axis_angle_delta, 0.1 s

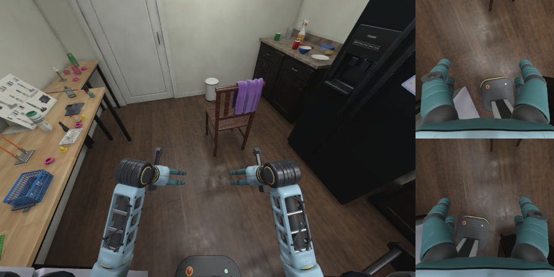R 413 -164 400, 44 11 -89, 14 -99 -5, 112, tips 19 -66 131, 19 66 131, -19 66 131, -19 -66 131. L 413 162 401, 44 -11 -89, -15 -99 5, 112, tips 19 66 131, 19 -66 131, -19 -66 131, -19 66 131. Base. Head 0 47. Camera 129 -1 926, 68 0 -73, 0 -100 0

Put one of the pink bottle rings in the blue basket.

right position: 0.1 0.0 -0.1; thumb: 0.0 0.0 0.0; index: 0.0 0.0 0.0; middle: 0.0 0.0 0.0; ring: 0.0 0.0 0.0
left position: 0.1 0.0 -0.1; rotation: -0.09 0.99 -0.05 0.1; thumb: 0.0 0.0 0.0; index: 0.0 0.0 0.0; middle: 0.0 0.0 0.0; ring: 0.0 0.0 0.0
base: 5.1 1.5 1.6
head: 0.1 0.0
